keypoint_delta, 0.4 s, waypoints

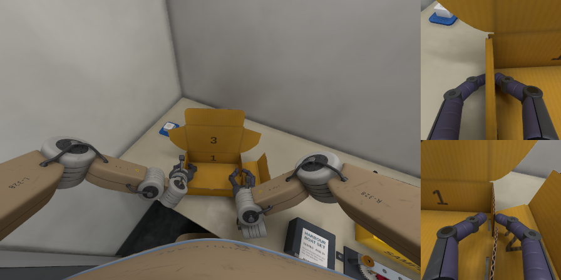R 130 601 305, 2 36 93, 100 1 -2, 12, tips 0 -15 146, 0 14 146. L -109 625 348, 2 64 76, 100 3 -5, 4, tips 0 12 145, 0 -9 145. Base. Head 0 52. Camera 662, 0 78 62, 100 0 0

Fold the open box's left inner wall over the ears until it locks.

R498505501516494502492494502t500507500i500493500 L501507498493494507502494506t500489495i500515493 B500500500
